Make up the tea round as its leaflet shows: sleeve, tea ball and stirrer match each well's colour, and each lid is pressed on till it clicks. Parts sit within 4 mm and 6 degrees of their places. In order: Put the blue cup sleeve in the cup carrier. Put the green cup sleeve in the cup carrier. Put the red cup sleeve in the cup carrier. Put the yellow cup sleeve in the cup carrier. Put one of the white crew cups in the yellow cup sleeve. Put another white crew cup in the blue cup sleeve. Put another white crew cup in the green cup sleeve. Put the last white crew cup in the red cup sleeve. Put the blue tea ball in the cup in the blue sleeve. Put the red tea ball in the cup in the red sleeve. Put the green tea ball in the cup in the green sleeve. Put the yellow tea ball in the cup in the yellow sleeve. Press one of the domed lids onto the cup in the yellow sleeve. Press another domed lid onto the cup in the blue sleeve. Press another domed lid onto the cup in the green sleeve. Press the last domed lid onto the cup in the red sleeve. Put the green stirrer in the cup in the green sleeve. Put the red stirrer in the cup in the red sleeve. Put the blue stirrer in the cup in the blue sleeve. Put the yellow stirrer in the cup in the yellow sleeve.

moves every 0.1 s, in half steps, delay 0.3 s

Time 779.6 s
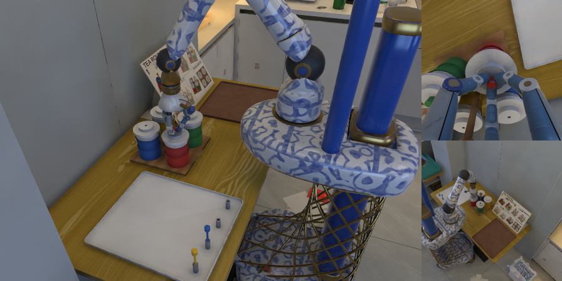C537 R468668491500600500404500472013t500485646i513507646m488507646e517541500

Rt500493501i506504501m493504501
Rt500492502i506505502m493505502
Rt500493502i506505502m493505502
R500500500t500493502i506504502
R500486500
R501470494t500499500i499500500m501500500
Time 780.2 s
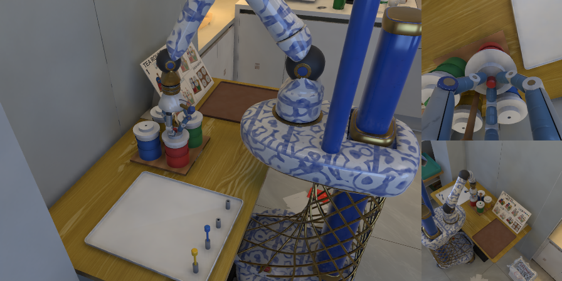C537 R468668491500600500404500472021t500481645i516509645m484509645e517541500

R509468472t500508497i490494496m510494496
R517476448t500514495i484491492m516491492
R521488424t500499500i501500500m499500500
R525496410t500500501i499499500m501499500
R528502401t500494503i509505504m492505504
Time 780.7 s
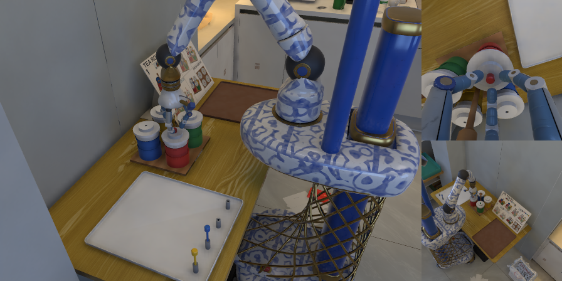C537 R470663485499600500404499472013t500483644i511507643m488507643e521537496

R530508397i505503503m495503503
R531510395t500498501
R531510395m498501501
R531512395
R530512397
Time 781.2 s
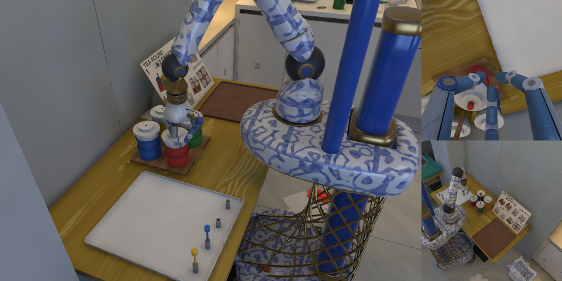C537 R477663462500600500404500472023t500480646i517510646m484510646e521536483

R530512397
R531514395
R530516397
R531516398
R529518405
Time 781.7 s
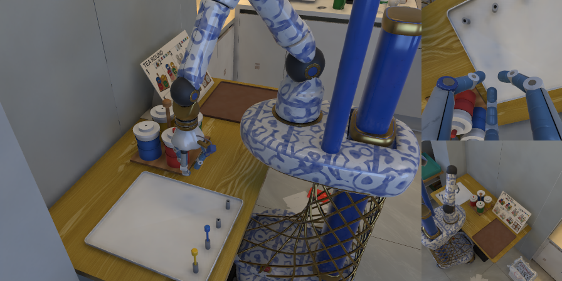C537 R485667434500600501404500472025t500479646i517510647m483510647e520539466

R525518413
R522518426498500501500
R520518438
R515520455e493522472
R509520470
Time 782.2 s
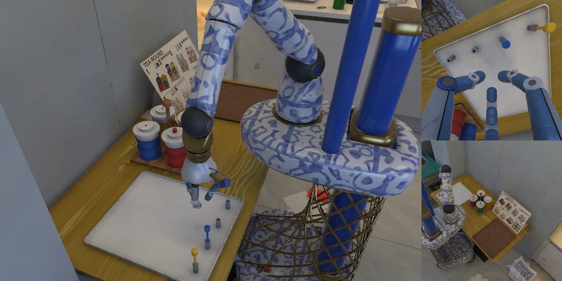C537 R493672408500600501404500472025t500479646i517510647m483510647e519546450

R503514485
R502504496
hold
hold
R502510499t500498500i503501500m498501500
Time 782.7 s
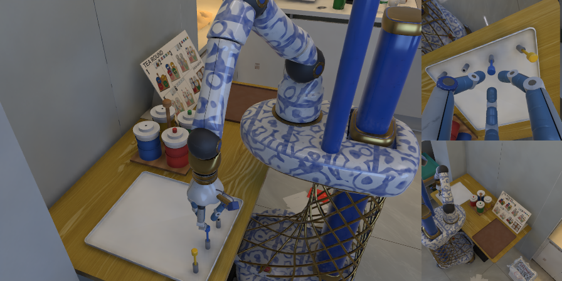C537 R496676399500600501404500472025t500479646i517510647m483510647e518550445

R503522497
R503528497t500498500i502501500m498501500
R502530499
R500528500
R498520501
